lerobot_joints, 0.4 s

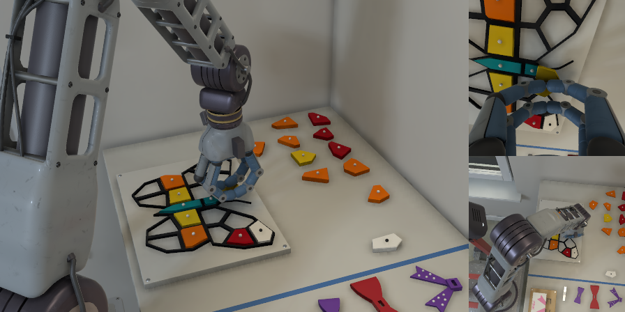R joints -46 21 118 0 40 34, 640 334 846, 1 1 -100, 98 20 1, 0, tips 18 -8 130, 18 8 130, -18 6 130, -18 -6 130. Torso joints 298. Base. Camera 411 -519 1468, 23 82 -52, 95 -30 -5
{"j1.pos": -45.7, "j2.pos": 21.4, "j3.pos": 118.5, "j4.pos": 0.0, "j5.pos": 39.7, "j6.pos": 34.2, "grip.pos": 0, "thumb_x.pos": 18.4, "thumb_y.pos": -8.4, "thumb_z.pos": 129.8, "index_x.pos": 18.4, "index_y.pos": 7.6, "index_z.pos": 130.2, "middle_x.pos": -18.4, "middle_y.pos": 5.7, "middle_z.pos": 129.8, "ring_x.pos": -18.4, "ring_y.pos": -6.4, "ring_z.pos": 129.6, "t1.pos": 298.0, "forward.pos": 0.0, "left.pos": 0.0, "turn_left.pos": 0.0}

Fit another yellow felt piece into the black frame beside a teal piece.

{"j1.pos": -45.8, "j2.pos": 18.7, "j3.pos": 126.0, "j4.pos": 0.3, "j5.pos": 35.5, "j6.pos": 29.8, "grip.pos": 0, "thumb_x.pos": 18.4, "thumb_y.pos": -5.0, "thumb_z.pos": 127.8, "index_x.pos": 18.4, "index_y.pos": 3.2, "index_z.pos": 127.8, "middle_x.pos": -18.4, "middle_y.pos": 1.9, "middle_z.pos": 127.4, "ring_x.pos": -18.4, "ring_y.pos": -1.6, "ring_z.pos": 126.9, "t1.pos": 298.0, "forward.pos": 0.0, "left.pos": 0.0, "turn_left.pos": 0.0}
